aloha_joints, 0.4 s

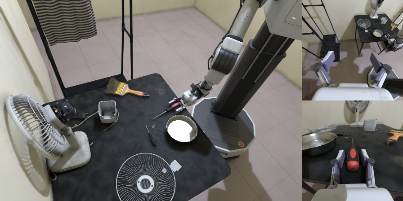R joints 54 8 80 31 106 -163, 426 -440 756, 80 -60 -7, -60 -80 0, 46. L joints 151 45 120 60 -23 40, 545 275 1194, 51 -69 -51, -81 -58 -2, 96. Torso joints 797. Camera 1068 -445 1533, -63 -12 -77, -30 95 10
[2.639, 0.793, 2.095, 1.043, -0.407, 0.692, 1.00, 0.950, 0.135, 1.390, 0.544, 1.843, -2.846, 0.48, 0.797]

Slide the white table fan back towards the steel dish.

[2.639, 0.792, 2.095, 1.043, -0.408, 0.692, 1.00, 0.961, 0.138, 1.411, 0.541, 1.850, -2.842, 0.52, 0.797]
